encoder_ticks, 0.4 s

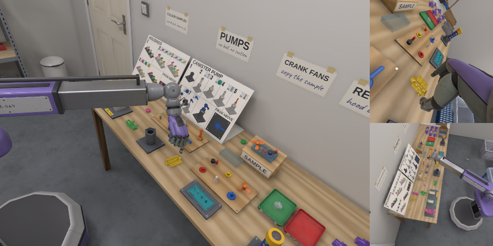R joints 45 90 276 -35 -87 62, 522 -617 87, -19 14 -97, -35 -93 -6, 37, tips 15 9 122, 15 86 123, 7 36 86, -9 31 78, -18 32 70. Torso joints 589. Base. Camera -54 -938 745, 69 35 -63, 52 -85 10
2560,3076,276,1647,1061,2753,37,15,9,122,15,86,123,7,36,86,-9,31,78,-18,32,70,589,0,0,2048

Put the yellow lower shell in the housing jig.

2567,3058,289,1610,1055,2826,36,15,9,122,15,86,123,6,35,86,-9,32,77,-18,32,70,589,0,0,2048
